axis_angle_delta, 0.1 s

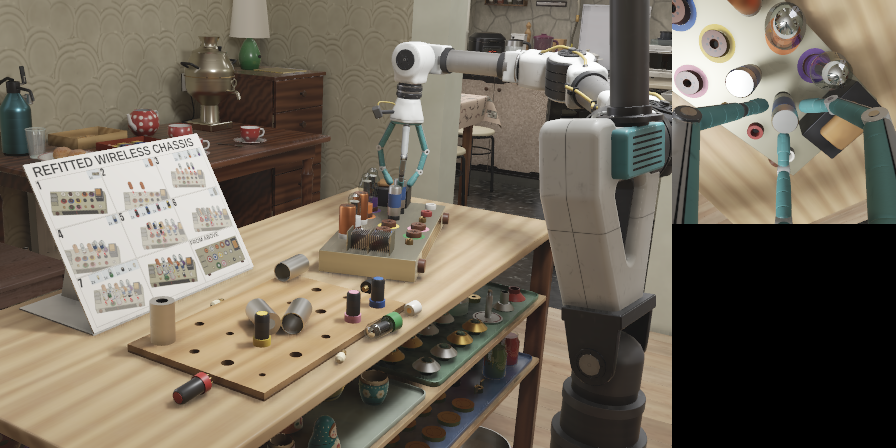R 699 -377 125, 4 2 -100, 63 -78 1, 39, tips 0 -27 200, 22 13 199, -23 13 200. Base. Camera -417 1098 548, 64 -72 -28, -74 -67 3

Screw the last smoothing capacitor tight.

position: 0.0 0.0 0.0; rotation: -0.04 -0.01 1.00 34.0; gripper: 3.6; thumb: 0.0 0.4 0.0; index: -0.1 -0.1 0.1; middle: 0.3 -0.1 0.0
base: 0.0 0.0 0.0
